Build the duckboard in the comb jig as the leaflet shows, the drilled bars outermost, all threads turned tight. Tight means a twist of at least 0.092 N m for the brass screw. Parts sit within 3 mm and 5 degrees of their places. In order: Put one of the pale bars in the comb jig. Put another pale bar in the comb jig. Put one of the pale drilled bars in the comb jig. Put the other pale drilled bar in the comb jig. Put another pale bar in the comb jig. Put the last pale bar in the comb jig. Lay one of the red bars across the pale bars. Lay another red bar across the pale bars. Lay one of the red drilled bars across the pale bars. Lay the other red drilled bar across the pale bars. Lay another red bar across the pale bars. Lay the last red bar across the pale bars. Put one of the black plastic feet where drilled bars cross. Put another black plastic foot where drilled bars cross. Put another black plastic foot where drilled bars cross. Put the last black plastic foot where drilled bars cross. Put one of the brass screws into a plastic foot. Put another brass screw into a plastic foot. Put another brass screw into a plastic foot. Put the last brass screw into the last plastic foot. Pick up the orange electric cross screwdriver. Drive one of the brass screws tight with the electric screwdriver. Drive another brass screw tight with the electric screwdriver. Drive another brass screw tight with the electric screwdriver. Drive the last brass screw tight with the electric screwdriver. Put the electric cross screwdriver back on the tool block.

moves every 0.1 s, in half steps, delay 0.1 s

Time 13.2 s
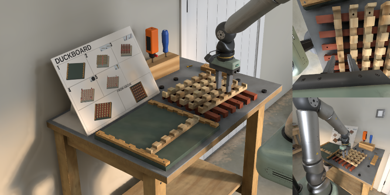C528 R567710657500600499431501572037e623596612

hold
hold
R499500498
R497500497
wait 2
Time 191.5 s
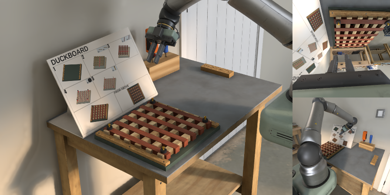C528 R499675649462570439584499446020e557596612

hold
hold
R500480500
R503464507502498499540
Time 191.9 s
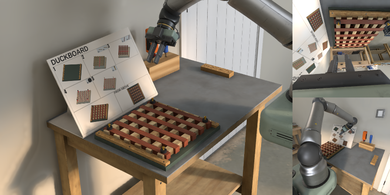C528 R499672650462570440584499446020e558595612

R510476541510480494540
R518498577521460489538
R521516595530448488500e469556556
R523524594533442491500e469560551
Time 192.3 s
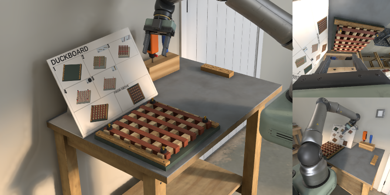C528 R503673666486583445597499475066e555601620

R521528593535440495500e479552543
R521526593536440498500e485542532
R517524590538440502500e489532522
R513524590537440506500e493522514
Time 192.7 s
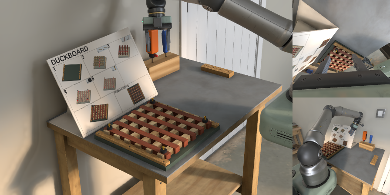C528 R506678684506594465599499515066e551611629

R513526594535440512500e496514510
R511524597534440514500e499506509
R510524599531446518500e502504516
R511524595525452518500
